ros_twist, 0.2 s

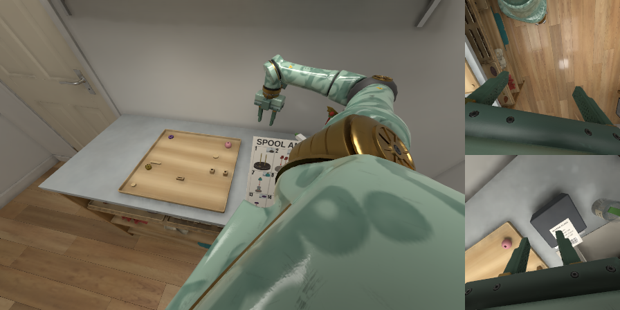R 305 -622 187, 0 1 -100, -100 -6 0, 44. L 349 264 376, 0 0 -100, 0 100 0, 110. Base. Head -55 48. Camera 95 -65 599, 38 -55 -74, -82 -57 0

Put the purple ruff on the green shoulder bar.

right_twist: {linear: {x: 0.207, y: 0.114, z: -0.093}, angular: {x: -0.03, y: 0.01, z: -0.06}}
right_gripper: {position: 0.044}
left_twist: {linear: {x: 0.000, y: 0.000, z: 0.000}, angular: {x: 0.00, y: 0.00, z: 0.00}}
left_gripper: {position: 0.110}
cmd_vel: {linear: {x: 0.000, y: 0.000}, angular: {z: 0.00}}
head: {pan: 0.00, tilt: 0.00}
